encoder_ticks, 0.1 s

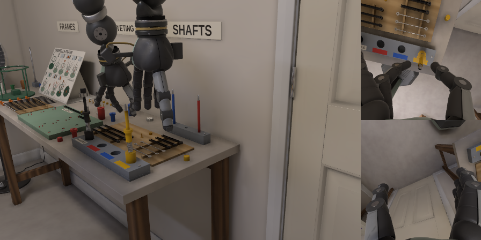R joints -39 133 22 112 -54 21 52, 483 -373 274, 0 0 -100, 0 100 0, 126, tips 0 -75 145, 23 74 147, 0 74 147, -23 74 147. L joints 108 -13 -118 93 -70 6 -45, 471 -67 198, 20 17 -96, 52 -85 -4, 37, tips 0 28 145, 23 -102 130, 0 -27 146, -23 -100 132. Torso joints 833. Base. Camera 325 -989 465, 30 90 -32, 94 -33 -4
1607,3566,2299,3325,1428,2286,2640,126,0,-75,145,23,74,147,0,74,147,-23,74,147,3272,1902,709,3104,1247,2121,1534,37,0,28,145,23,-102,130,0,-27,146,-23,-100,132,833,0,0,2048

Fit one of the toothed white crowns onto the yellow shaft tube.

1607,3566,2299,3324,1429,2285,2640,126,0,-75,145,23,74,147,0,74,147,-23,74,147,3318,1925,738,3129,1228,2158,1532,42,0,31,145,23,-102,130,0,-28,147,-23,-102,130,833,0,0,2048
